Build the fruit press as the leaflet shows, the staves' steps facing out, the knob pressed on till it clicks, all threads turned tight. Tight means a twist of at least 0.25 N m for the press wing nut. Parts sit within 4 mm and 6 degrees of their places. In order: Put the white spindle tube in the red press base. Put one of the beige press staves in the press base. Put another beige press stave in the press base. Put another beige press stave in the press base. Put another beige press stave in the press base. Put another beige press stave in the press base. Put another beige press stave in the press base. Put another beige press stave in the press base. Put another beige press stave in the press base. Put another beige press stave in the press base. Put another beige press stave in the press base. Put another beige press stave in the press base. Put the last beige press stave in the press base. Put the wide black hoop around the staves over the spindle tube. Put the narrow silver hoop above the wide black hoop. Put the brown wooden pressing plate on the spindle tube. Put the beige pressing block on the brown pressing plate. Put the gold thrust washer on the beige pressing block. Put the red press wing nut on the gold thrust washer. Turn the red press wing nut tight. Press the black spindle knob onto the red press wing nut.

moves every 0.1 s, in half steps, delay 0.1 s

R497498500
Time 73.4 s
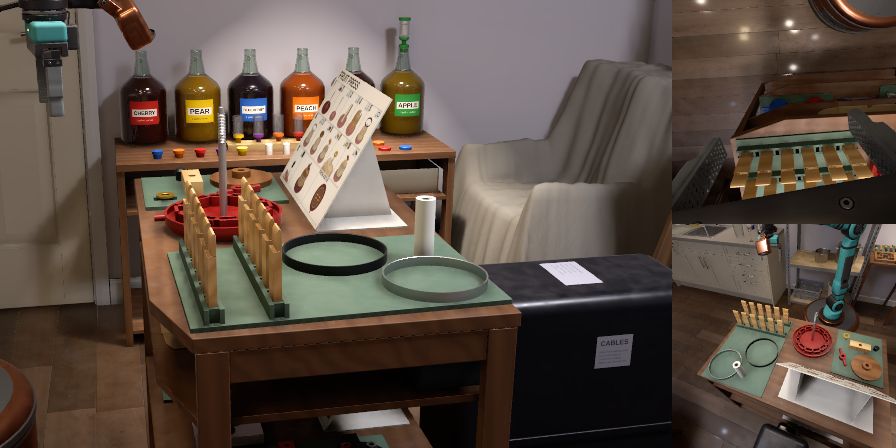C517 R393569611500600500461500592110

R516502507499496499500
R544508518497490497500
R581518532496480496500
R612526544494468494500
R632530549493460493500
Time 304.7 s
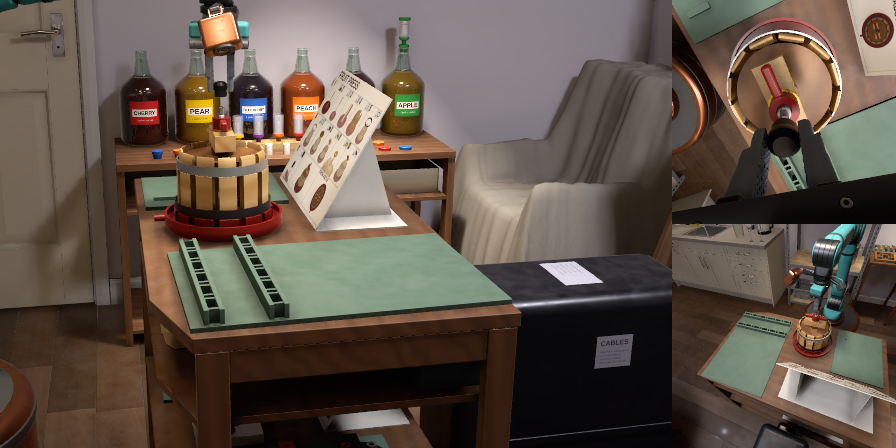C517 R444581718500600500600500506026

hold
R499506501
hold
R496498501
hold
hold
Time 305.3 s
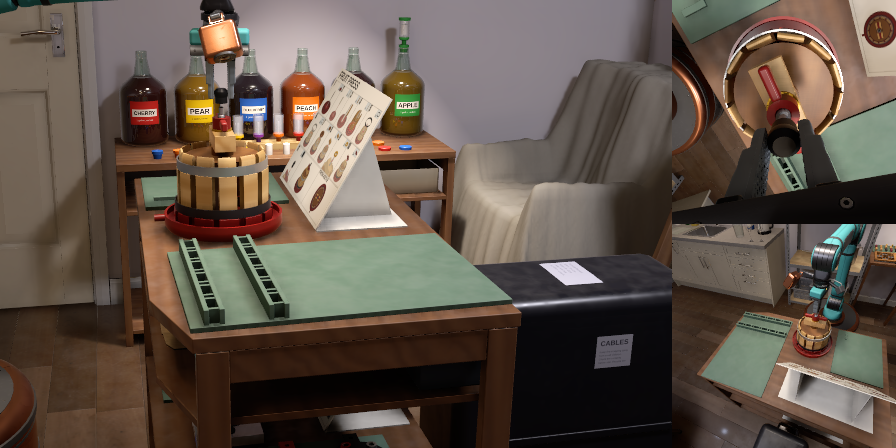C517 R444583718500600500600500506026

hold
hold
R497498503
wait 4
R497500500500502500500
R497504500
R499508501
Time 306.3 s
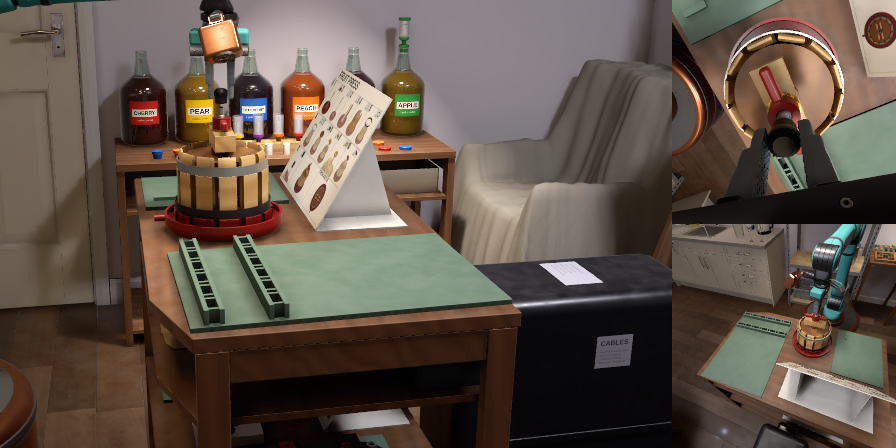C517 R444584718500600500600500505026

R499508501500504500500
R499508501500516500500
R497506500500530500500
R497504500500542500500
R497504500499546501500
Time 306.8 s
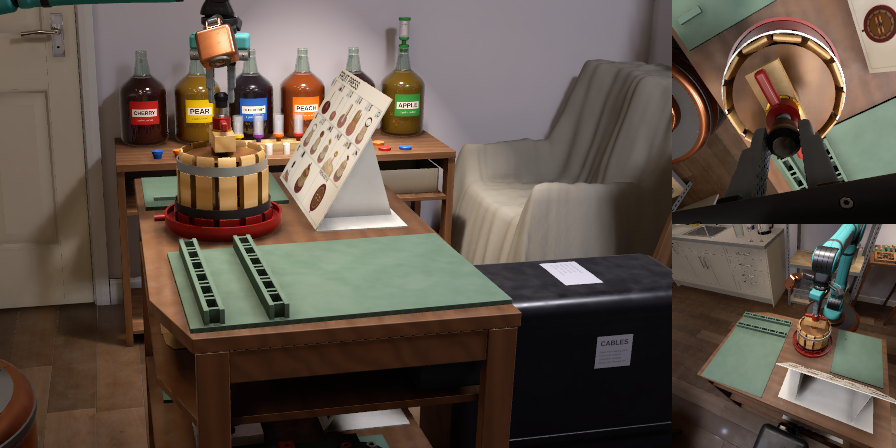C517 R444586718500600500600500494026

R497504500499548501500
R497506500500546500500
R497508500500538500500
R497506500500528500500
hold
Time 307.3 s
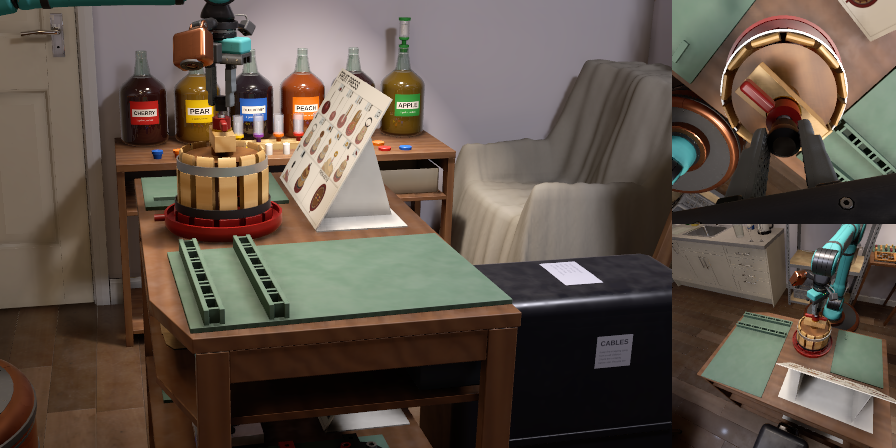C517 R444587718500600500592500462026

hold
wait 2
R497504500
R497510500
R497516500
R497522500
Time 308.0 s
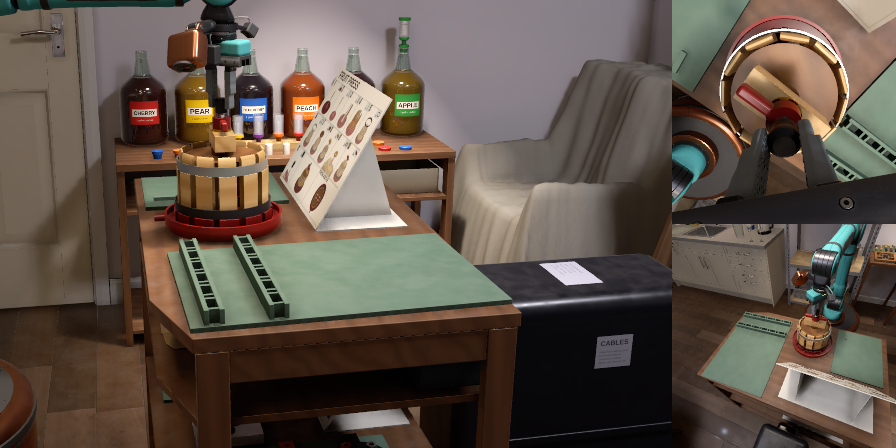C517 R444588718500600500591500458026

R499526501
R499530501
R497530500
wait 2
R497518500
R497504500
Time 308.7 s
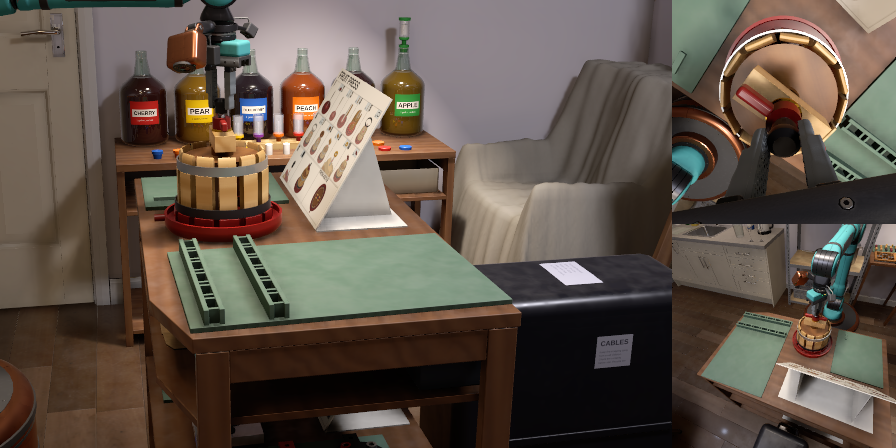C517 R444588718500600500591500458026

R497496500
R497488500
hold
hold
hold
R497496500500500500500
hold
hold
hold
R497498500
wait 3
R497498500500500500514
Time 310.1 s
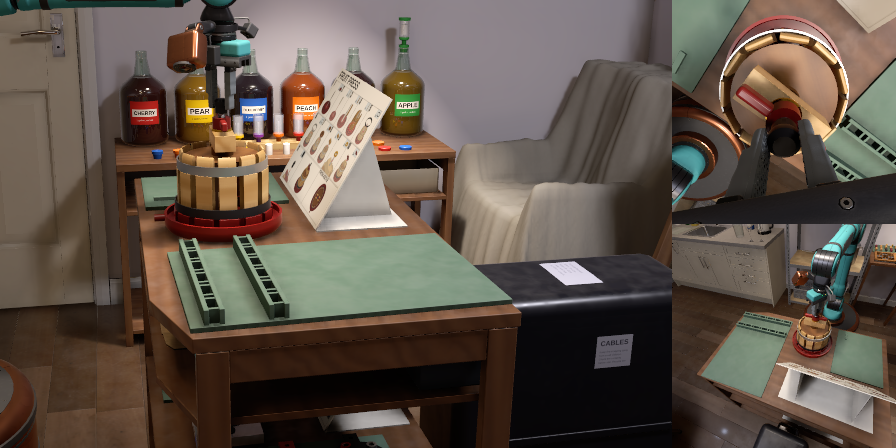C517 R444588718500600500591500458026

hold
hold
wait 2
R499480501
R497454500
R494428500
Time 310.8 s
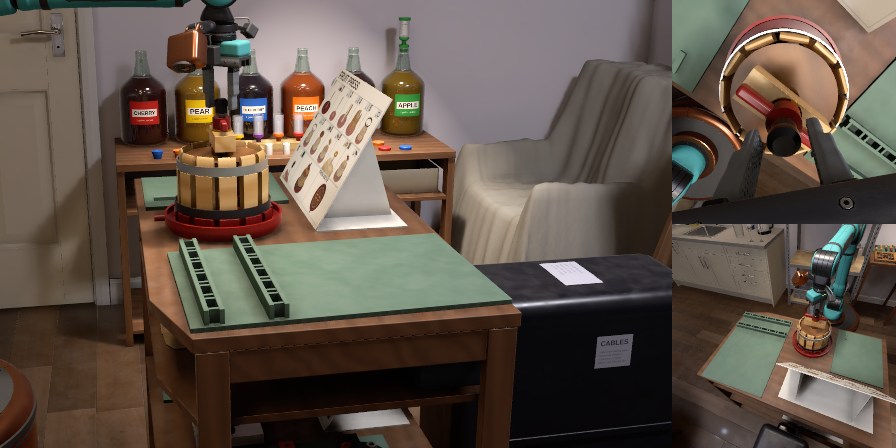C517 R444587718500600500591500458040

R489414500500502500520
R469420497
R442434493500500500500
R407450489
R377460485
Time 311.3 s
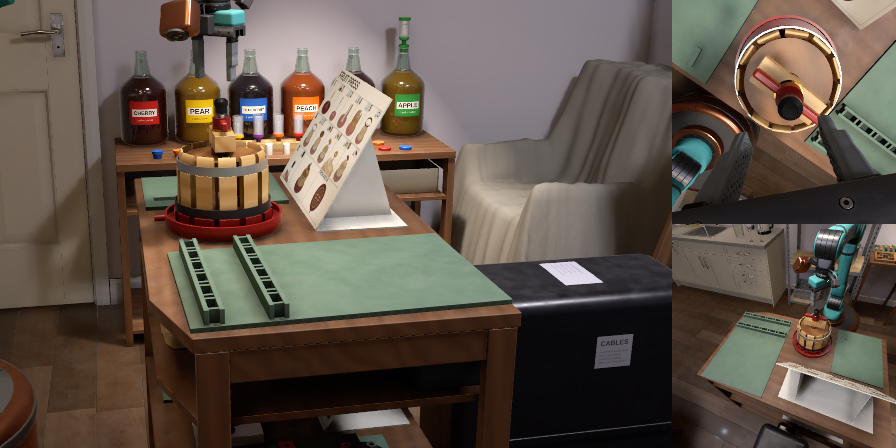C517 R438572717500600500590500457060

R363466482
R363470482
R384476486
R412482489
R445488493
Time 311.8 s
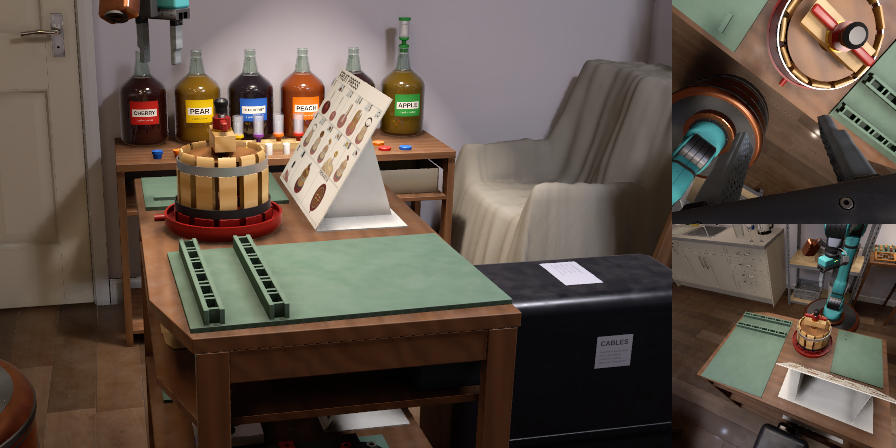C517 R412565714500600500591500457060

hold
hold
hold
R497498500
hold
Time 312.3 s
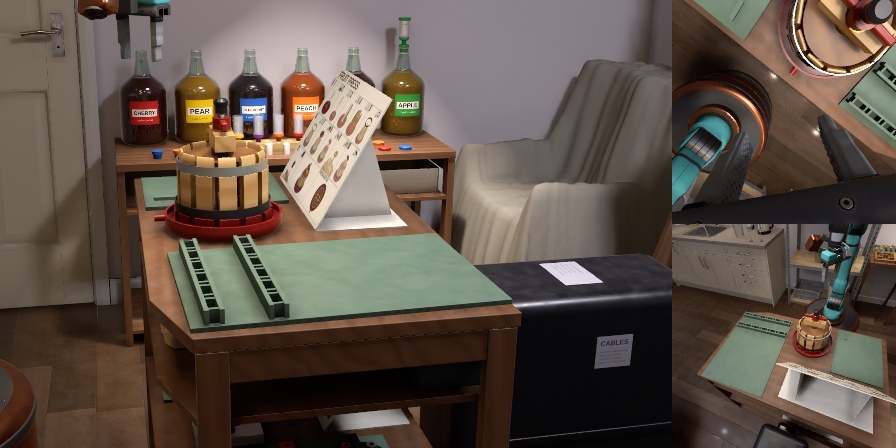C517 R407565713500600500591500458060

hold
hold
hold
hold
hold
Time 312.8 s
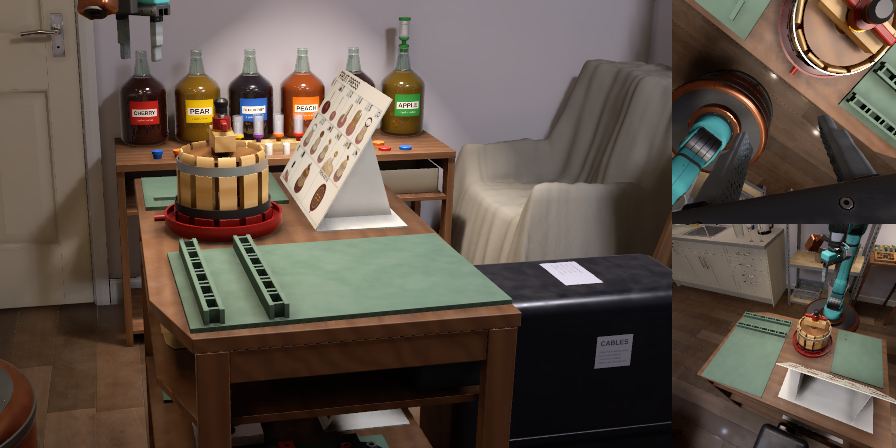C517 R407565713500600500591500458060

hold
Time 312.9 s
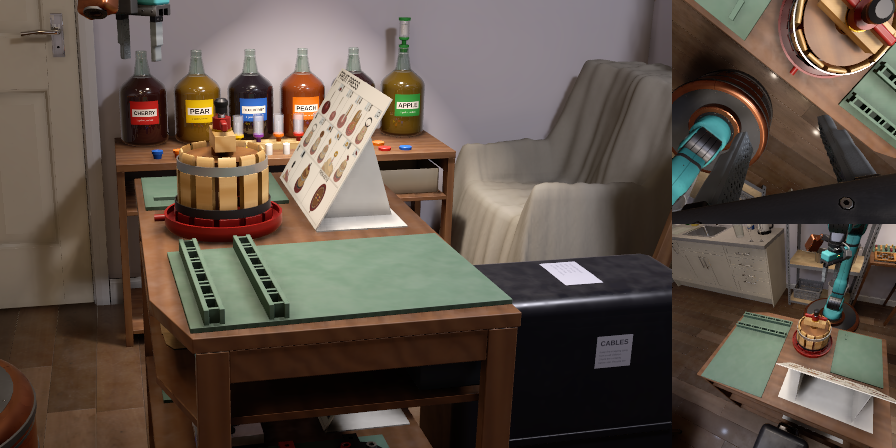C517 R407565713500600500591500458060

hold
hold
hold
hold
hold
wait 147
done
